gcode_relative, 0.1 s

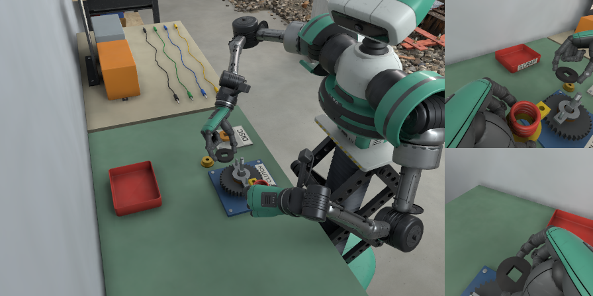R 448 -37 152, -12 55 -83, 98 18 -3, 34, tips 15 12 125, 16 77 125, 7 45 63, -10 41 57, -21 41 52. L 417 153 160, -28 -62 -74, -91 41 1, 30, tips 16 -15 124, 15 -76 125, 7 -45 63, -10 -43 56, -22 -41 51. Base. Camera 743 728 869, -27 -71 -65, -94 35 1

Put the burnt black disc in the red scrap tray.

T1 G91 G1 X19.1 Y-5.7 Z-4.4 A-0.5 B0.0 C-3.5 S18.8
T2 G91 G1 X0.0 Y0.0 Z0.0 A0.0 B0.0 C0.0 S15.2
